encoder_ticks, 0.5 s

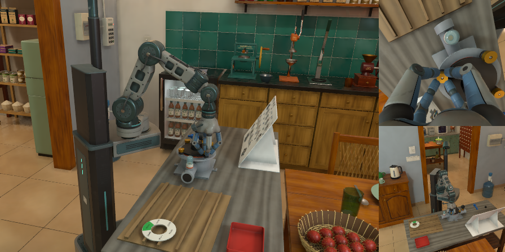R joints 126 -80 17 112 0 51 -106, 206 -393 119, 0 0 -100, 51 86 0, 21, tips 0 -19 156, 20 0 156, 0 21 156, -19 0 156. Torso joints 580. Base. Camera -637 -1403 705, 56 76 -34, 81 -58 3
3486,1138,2240,3321,2053,2632,840,21,0,-19,156,20,0,156,0,21,156,-19,0,156,580,0,0,2048

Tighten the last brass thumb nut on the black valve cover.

3428,1201,2212,3361,2051,2622,1619,6,0,-12,153,8,0,150,0,9,150,-9,0,151,580,0,0,2048
